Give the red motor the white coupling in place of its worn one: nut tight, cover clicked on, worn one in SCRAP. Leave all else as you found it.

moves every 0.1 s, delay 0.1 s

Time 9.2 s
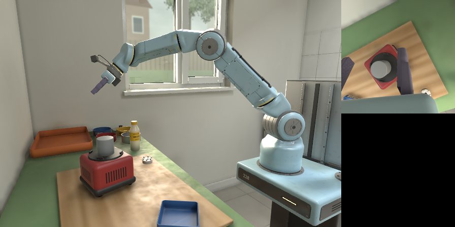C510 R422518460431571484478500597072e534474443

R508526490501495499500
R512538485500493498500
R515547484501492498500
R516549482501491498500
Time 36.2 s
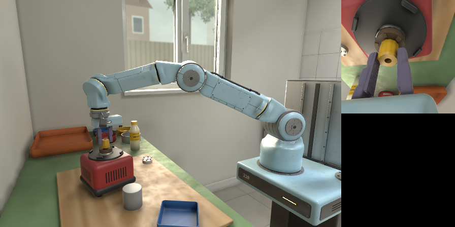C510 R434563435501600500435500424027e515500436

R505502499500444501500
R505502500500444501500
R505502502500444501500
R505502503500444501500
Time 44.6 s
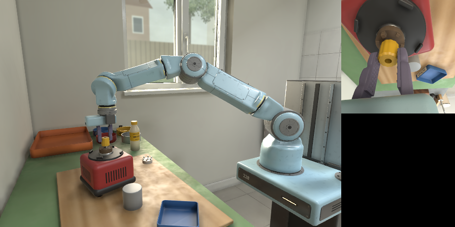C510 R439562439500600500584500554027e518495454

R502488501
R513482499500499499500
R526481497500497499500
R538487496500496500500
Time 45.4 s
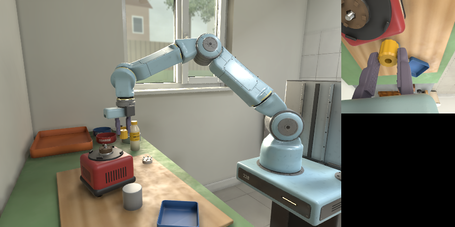C510 R463556437500600500579500561027e537473458

R535541496500494499500
R526549498500494499500
R519553499500494500500
R512554499500494500500
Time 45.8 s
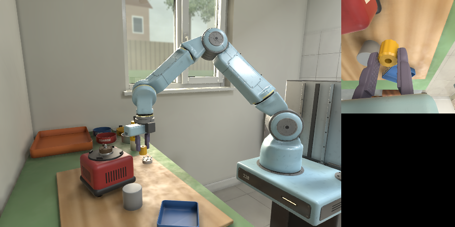C510 R477575435501600500573499568027e535474460

R507551499500495500500
R504543500500496500500
R501532500
R500521500500499501500
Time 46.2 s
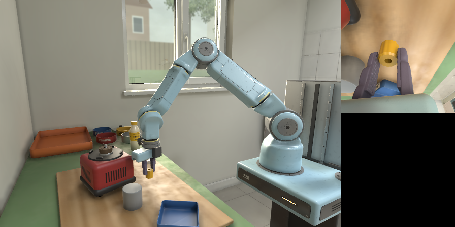C510 R480595435501600500569499573027e527483459

R500512499500499501517
R500506500
hold
hold
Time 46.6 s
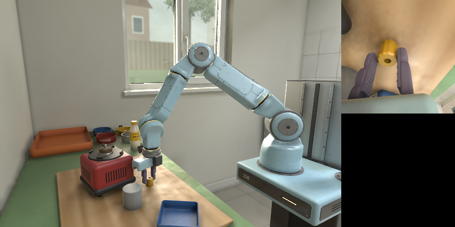C510 R480600435500600500568500573043e525485459

hold
hold
R501493501
R502485502500500500516
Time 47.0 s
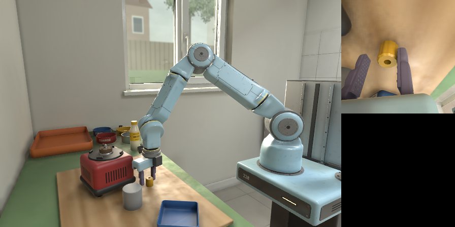C510 R480599435500600500568500573044e526484459

R500472503503499503500
R496459503506496507500
R491448502510494511500
R484444504512493514500
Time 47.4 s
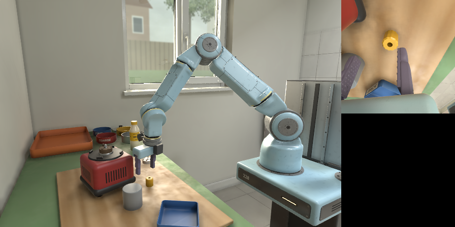C510 R479583437490599508564500577060e536473454

R472445505512493516500
R463451508511493516500
R451464510511492516500
R444476510511492516500
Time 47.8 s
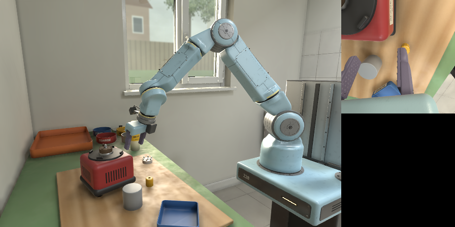C510 R463562440465591522555501584060e543466447

R446490509510493515500
R453500508508495513500e480517491
R466504506506496510500
R479505504504497506500
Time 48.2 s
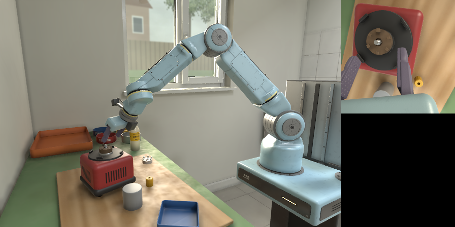C510 R443560443447580529548500588060e535472443

R491503501501498503500
hold
hold
hold
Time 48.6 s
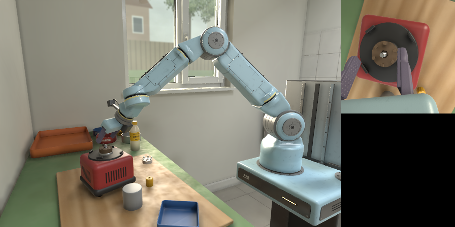C510 R440560444445578529546500589060e534474443

hold
hold
R501506498
R501512497501501501500
R499517498
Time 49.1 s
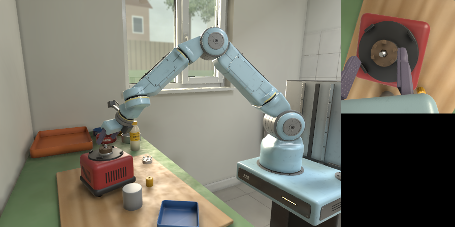C510 R441563443445578530547500588060e533475441

R496518498
R495516500
R495511500
R498505500
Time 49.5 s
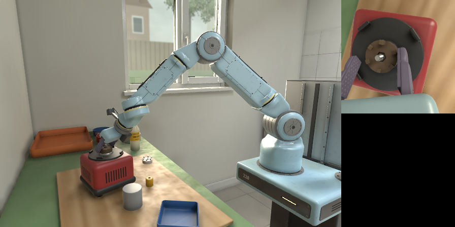C510 R439570443444578530547500588060e530478439

R499502500
hold
R500500500500500500460
R500500500500500500460
R500500500500500500460
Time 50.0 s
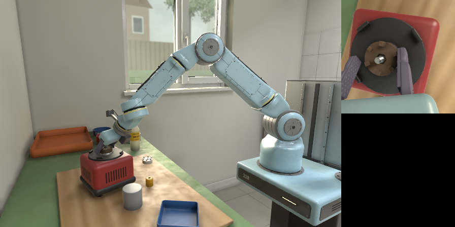C510 R439570443444578530547500588058e529479439

R500500500500500500460
R500500500500500500490
R500500500500500500490
R500500500500500500490
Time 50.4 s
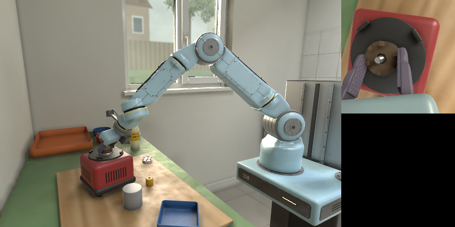C510 R439570442444578530547500588046e529479439

hold
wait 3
R501494500
R501488500
R500482501
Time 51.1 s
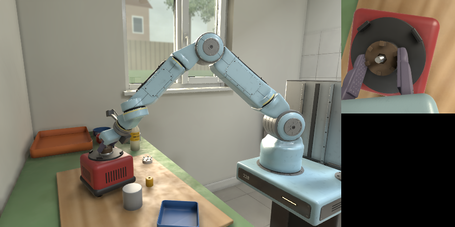C510 R439569442444578530547500588046e530478439

R503479499
R514478489500497500500
R527483477500494500500
R537494468500492500500
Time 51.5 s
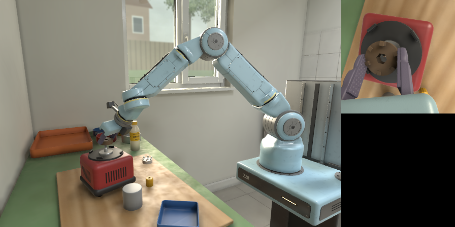C510 R443560440443577528545500590046e538471439

R543506464500491499500
R545513463500491500500e521486481
R545516463500491500500
R544518463500490500500
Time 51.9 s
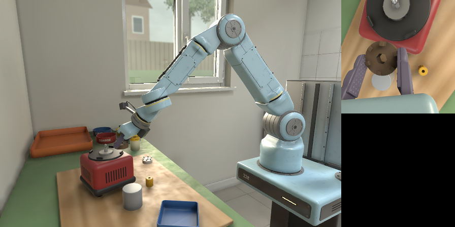C510 R462562424440577520532500595046e547464430

R544519463500490500500
R544521463500491500500
R543522464500491500500
R543524464500491499500e498504490
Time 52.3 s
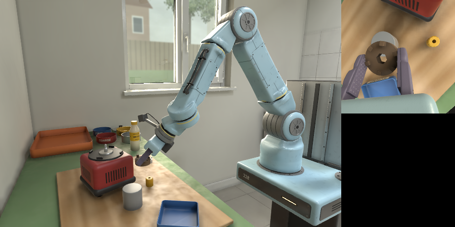C510 R481571408438577512518499598046e551463423

R542525466500491499500e494508488
R536526470499492500500
R530525474499492500500
R519520484500495500500
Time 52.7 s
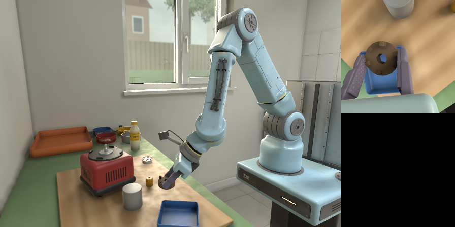C510 R498582394437578503505500600046e548467417

R511515492500497500500
R504508497
hold
hold
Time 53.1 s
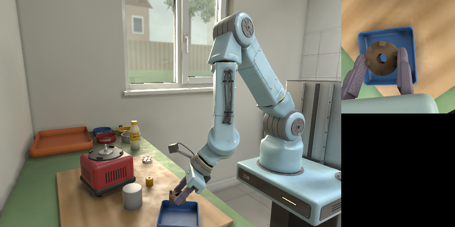C510 R502587391437578500501500600046e545470415

R502504499
R504510499
R506518499
R505524499
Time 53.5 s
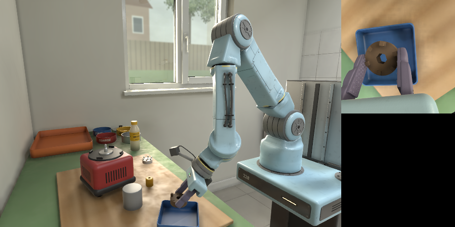C510 R504591390437578500501500600046e542473413

R503525499
R501521500
R500515500
R500510500500499500510
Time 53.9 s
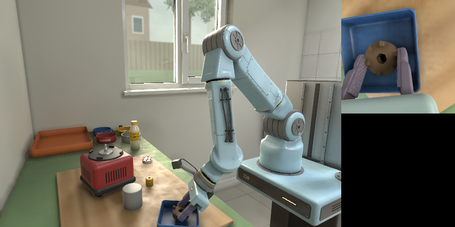C510 R505600390437578500501500600046e536481409

R500505500500500500508
R500501501500500500500
hold
hold
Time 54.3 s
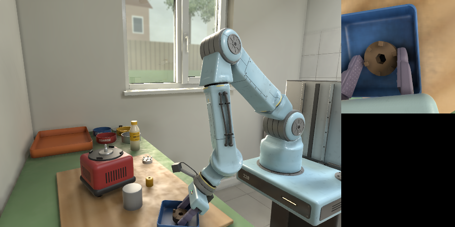C510 R505601390437578500500500600054e535482409

hold
R501494501
R503487503500500500505
R506477504500501500500
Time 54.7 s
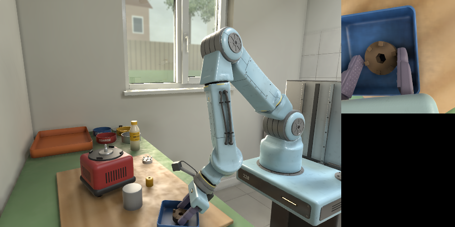C510 R505599391437578500500500600054e537480410

R506470507500504500500
R497473524500509500500
R487482544500515500500
R481491555500518500500
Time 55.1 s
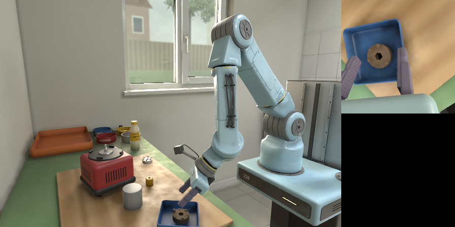C510 R504588401438578508513500599059e544470418

R481496556500519501500
R481500558501519501500
R481502557501519500500
R482502557500519500500
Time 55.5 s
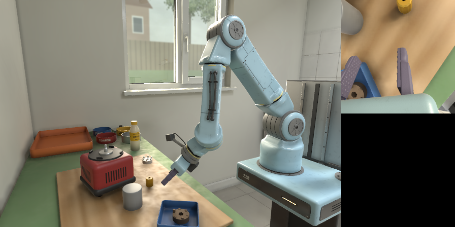C510 R497587423441577524537499593059e542469425

R482503557500518501500
R482504557501518501500
R483504556501519501500
R483504556500519501500
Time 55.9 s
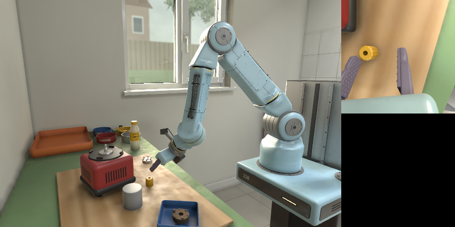C510 R489589447449576540562500579059e538471435

R483505556500518500500
R483506555501518500500
R484506554501518500500
R485505548501516501500e487514520
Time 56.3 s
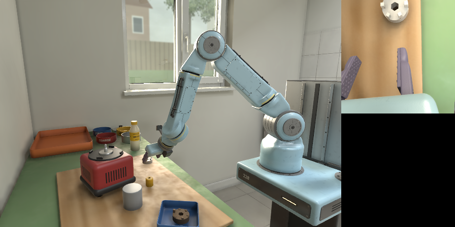C510 R481592474464576554583499556059e531478445

R488504540500513501500
R492504527500509500500
R495502516500506500500
R498501507
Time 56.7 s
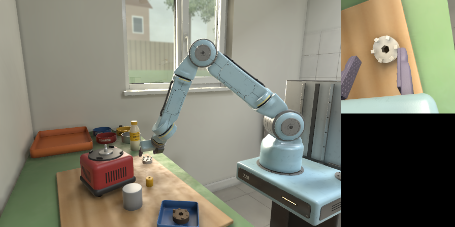C510 R477593487473576559591500542059e527482451

hold
hold
hold
hold
hold
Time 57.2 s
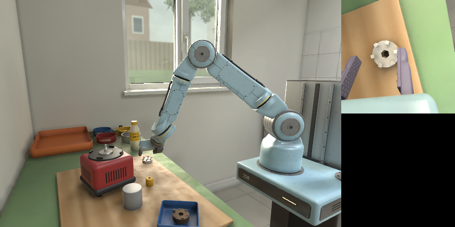C510 R477593488473576559591500542059e527482451

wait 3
R501504499
R501510499
R499516500
R497518502
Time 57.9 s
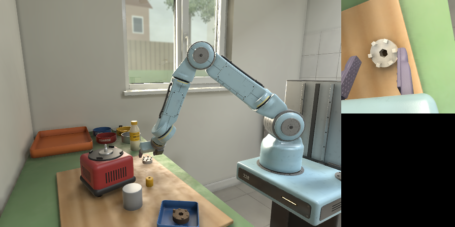C510 R477596488473576559591500542059e526483451

R496515502
R496510502
R497505502
hold
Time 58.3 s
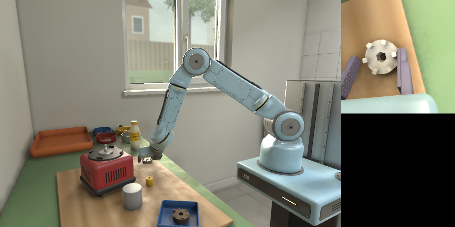C510 R475602489473576559591500542059e522489452

hold
R501500499500500500460
R500500499500500500460
R500500500500500500460
R500500500500500500460
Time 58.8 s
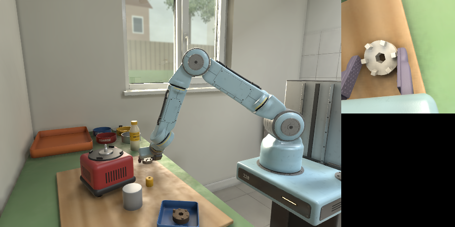C510 R475602488473576559591500542048e522489452

R500500500500500500490
R500500500500500500490
R500500500500500500490
hold
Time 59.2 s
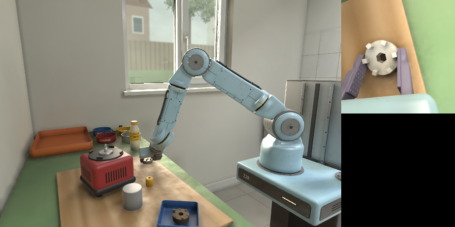C510 R475602489473576559591500542047e522489452

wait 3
R499493500500499500500
R498485498500498500500
R494473492500494500500
R488462486500489500500
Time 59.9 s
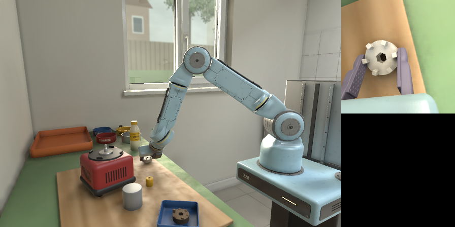C510 R475598488471576559590500544047e525484451

R483455480500485500500
R479451474500483500500
R475453469500483500500
R472455466500483500500
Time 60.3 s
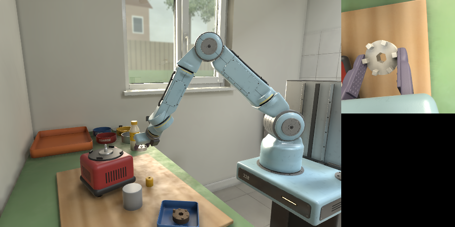C510 R467578478458576550577500564047e536472447

R470460463500483500500e515487499
R467465459500482500500
R465472457500482500500
R464478455500482500500
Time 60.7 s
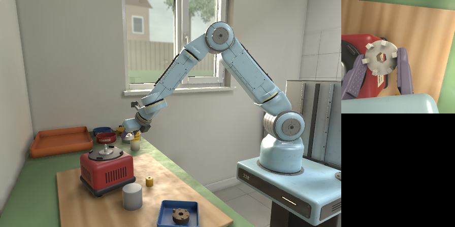C510 R455563464448576540561500579047e540468446

R467488459500484500500
R471498464500486500500
R480507476500490500500
R490510487500494500500
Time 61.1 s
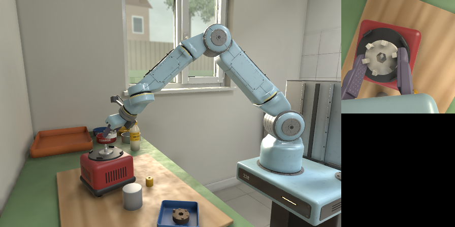C510 R439558445440576525539500592047e535473445

R497507496500497500500
hold
hold
hold
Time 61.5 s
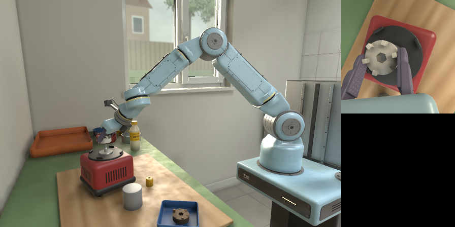C510 R438560443439576523535500594047e534474445

hold
R501505500500501500500
R502511499
R502514499
R501514500
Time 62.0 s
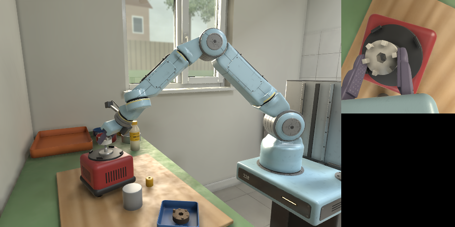C510 R438563442439576523536500593047e533475443

R500513500
R499511500
R500509500
R500508500
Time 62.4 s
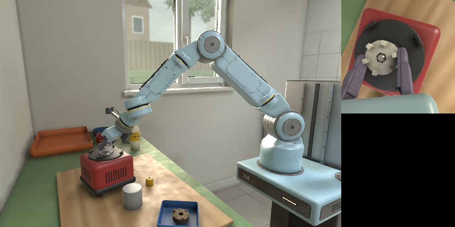C510 R438568443439576523536500593047e531477442

R500505500
hold
hold
R500501500500500500511
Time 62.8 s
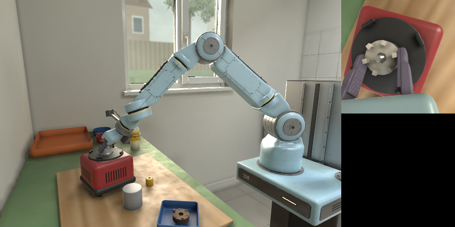C510 R438570442439576523536500593047e530478441

hold
hold
hold
hold
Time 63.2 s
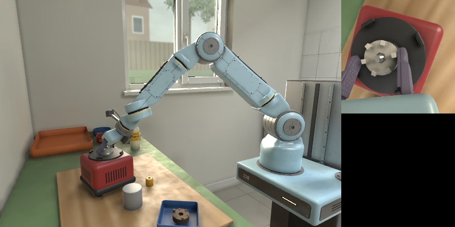C510 R438570442439576523536500593058e530478441

hold
R502495501
R505489502501500500500
R509479500501501499500
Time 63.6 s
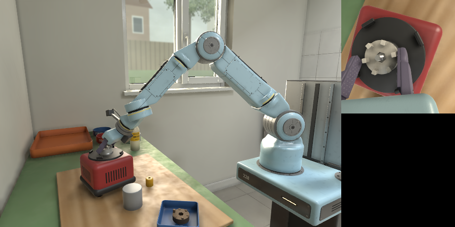C510 R439568443439575523535500594058e532476442

R514473497499502497500
R529478495496505492500
R545490494494508486486
R553503492492509483500
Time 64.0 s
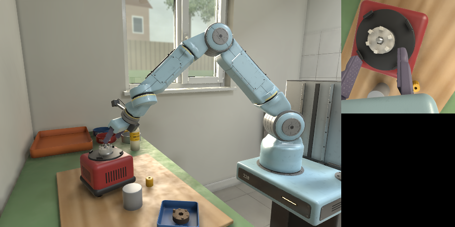C510 R449560441446581524541500591058e538470444

R555514492491510482500e513491516
R551527492490511482500
R543536493489511483500
R534545494489511484500
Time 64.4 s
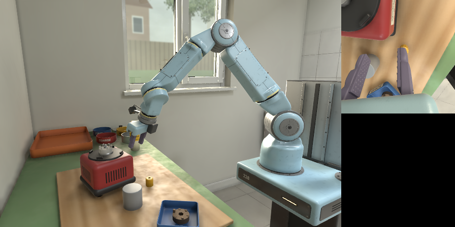C510 R473569438475595517555500583044e543467452

R526549496489510484500
R516546497490509486500
R509538498491508489500
R505526499494505493500
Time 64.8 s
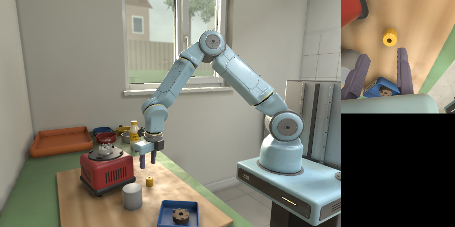C510 R481586436495600506565499576044e535474457

R502516499496503496500
R500507499
hold
hold
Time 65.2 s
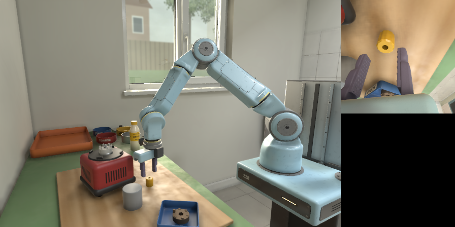C510 R481592436500600501568499573044e530481461

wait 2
R500504499
R500509499499500500500
R499515498
R498517498
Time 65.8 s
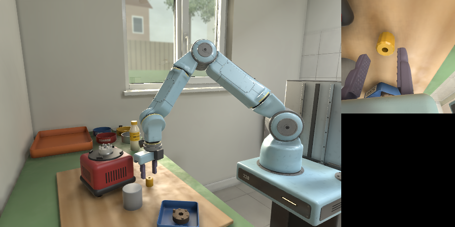C510 R481596436500600500568500573044e528483461

R497515497
R498510498
R499505499
hold
